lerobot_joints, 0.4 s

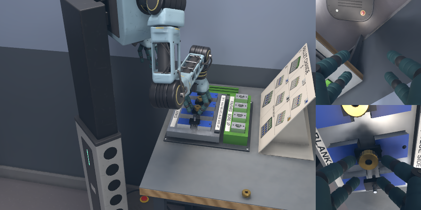R joints -19 22 -29 122 9 -102 90, 239 -173 48, -11 -8 -99, 58 -82 0, 35, tips 18 -25 131, 19 26 131, -19 21 130, -19 -21 130. L joints -15 43 -33 136 24 -97 -35, 242 182 104, 0 0 -100, -7 100 0, 52, tips 19 34 131, 19 -34 131, -19 -34 131, -19 34 131. Torso joints 938. Base. Camera -548 -1219 922, 42 72 -55, 85 -52 -3
{"right_j1.pos": -18.8, "right_j2.pos": 22.2, "right_j3.pos": -28.5, "right_j4.pos": 121.7, "right_j5.pos": 9.0, "right_j6.pos": -102.2, "right_j7.pos": 89.8, "right_grip.pos": 31, "right_thumb_x.pos": 18.4, "right_thumb_y.pos": -25.1, "right_thumb_z.pos": 131.2, "right_index_x.pos": 18.6, "right_index_y.pos": 25.8, "right_index_z.pos": 131.3, "right_middle_x.pos": -18.6, "right_middle_y.pos": 20.7, "right_middle_z.pos": 130.1, "right_ring_x.pos": -18.6, "right_ring_y.pos": -21.3, "right_ring_z.pos": 130.0, "left_j1.pos": -14.6, "left_j2.pos": 42.7, "left_j3.pos": -33.3, "left_j4.pos": 136.4, "left_j5.pos": 24.4, "left_j6.pos": -97.1, "left_j7.pos": -34.9, "left_grip.pos": 46, "left_thumb_x.pos": 18.7, "left_thumb_y.pos": 33.9, "left_thumb_z.pos": 131.4, "left_index_x.pos": 18.6, "left_index_y.pos": -34.0, "left_index_z.pos": 131.0, "left_middle_x.pos": -18.6, "left_middle_y.pos": -33.8, "left_middle_z.pos": 131.1, "left_ring_x.pos": -18.6, "left_ring_y.pos": 33.7, "left_ring_z.pos": 131.0, "t1.pos": 938.4, "forward.pos": 0.0, "left.pos": 0.0, "turn_left.pos": 0.0}

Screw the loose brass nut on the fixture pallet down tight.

{"right_j1.pos": -18.6, "right_j2.pos": 22.1, "right_j3.pos": -28.7, "right_j4.pos": 121.6, "right_j5.pos": 9.0, "right_j6.pos": -102.2, "right_j7.pos": 89.7, "right_grip.pos": 22, "right_thumb_x.pos": 18.4, "right_thumb_y.pos": -20.1, "right_thumb_z.pos": 131.2, "right_index_x.pos": 18.6, "right_index_y.pos": 19.4, "right_index_z.pos": 131.4, "right_middle_x.pos": -18.6, "right_middle_y.pos": 19.7, "right_middle_z.pos": 130.8, "right_ring_x.pos": -18.6, "right_ring_y.pos": -19.2, "right_ring_z.pos": 131.0, "left_j1.pos": -14.6, "left_j2.pos": 42.7, "left_j3.pos": -33.3, "left_j4.pos": 136.4, "left_j5.pos": 24.4, "left_j6.pos": -97.1, "left_j7.pos": -34.9, "left_grip.pos": 46, "left_thumb_x.pos": 18.7, "left_thumb_y.pos": 33.8, "left_thumb_z.pos": 131.4, "left_index_x.pos": 18.6, "left_index_y.pos": -33.8, "left_index_z.pos": 131.0, "left_middle_x.pos": -18.6, "left_middle_y.pos": -34.1, "left_middle_z.pos": 131.2, "left_ring_x.pos": -18.6, "left_ring_y.pos": 34.0, "left_ring_z.pos": 131.0, "t1.pos": 938.4, "forward.pos": -0.1, "left.pos": 0.0, "turn_left.pos": 0.0}
